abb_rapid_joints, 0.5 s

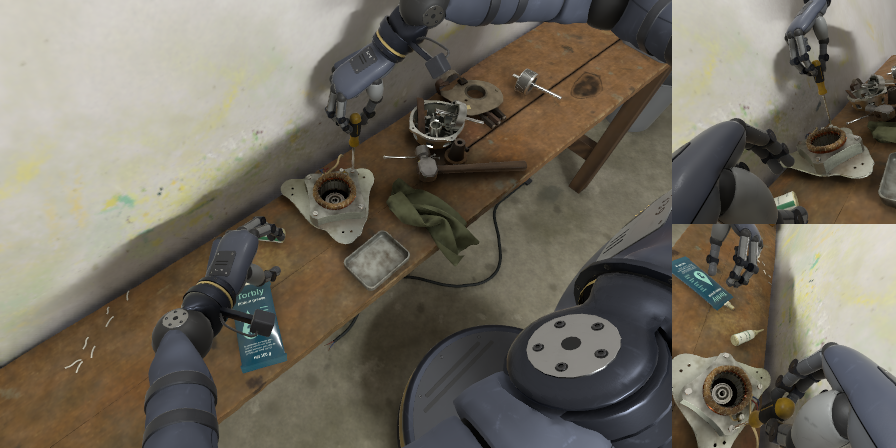R joints 76 26 -76 92 78 -60 -5, 559 15 199, 5 0 -100, 39 92 2, 15, tips 15 31 124, 24 61 125, 6 60 125, -10 42 58, -21 41 52. L joints 44 76 -71 99 161 -33 -79, 484 264 126, 8 -56 -82, -66 58 -47, 41, tips 15 -19 125, 24 -74 126, 6 -75 125, -10 -40 66, -22 -39 59. Torso joints 627. Base. Camera 137 405 783, 41 -33 -85, -66 -75 -3
T_ROB_R: MoveAbsJ [75.6,26.2,-76.1,91.8,77.5,-59.7,-4.5], vmax, fine, tool0;
T_ROB_R: g_MoveTo 14.8;
T_ROB_R: Set_thumb [14.5,30.7,124.0];
T_ROB_R: Set_index [23.7,61.0,125.1];
T_ROB_R: Set_middle [5.7,60.0,124.7];
T_ROB_R: Set_ring [-10.0,41.9,57.8];
T_ROB_R: Set_little [-21.4,41.2,52.1];
T_ROB_L: MoveAbsJ [44.5,75.9,-71.3,98.6,160.7,-33.1,-79.5], vmax, fine, tool0;
T_ROB_L: g_MoveTo 40.7;
T_ROB_L: Set_thumb [15.1,-18.8,124.8];
T_ROB_L: Set_index [23.8,-74.2,125.9];
T_ROB_L: Set_middle [6.4,-74.8,125.3];
T_ROB_L: Set_ring [-9.5,-40.1,65.6];
T_ROB_L: Set_little [-21.6,-39.0,59.3];
Set_torso [627.1];
Set_base [0.0,0.0,0.0];

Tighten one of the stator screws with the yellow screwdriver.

T_ROB_R: MoveAbsJ [76.2,26.2,-77.4,91.7,78.0,-58.7,-4.3], vmax, fine, tool0;
T_ROB_R: g_MoveTo 0.6;
T_ROB_R: Set_thumb [15.3,35.7,123.5];
T_ROB_R: Set_index [23.7,58.7,124.5];
T_ROB_R: Set_middle [6.7,57.0,124.7];
T_ROB_R: Set_ring [-10.2,42.4,58.4];
T_ROB_R: Set_little [-21.0,41.2,52.0];
T_ROB_L: MoveAbsJ [44.4,75.9,-71.4,98.5,160.8,-33.0,-79.6], vmax, fine, tool0;
T_ROB_L: g_MoveTo 41.0;
T_ROB_L: Set_thumb [15.2,-18.8,124.8];
T_ROB_L: Set_middle [6.4,-74.6,125.3];
T_ROB_L: Set_ring [-9.5,-40.2,65.7];
T_ROB_L: Set_little [-21.4,-38.9,59.3];
Set_base [0.0,0.1,0.0];
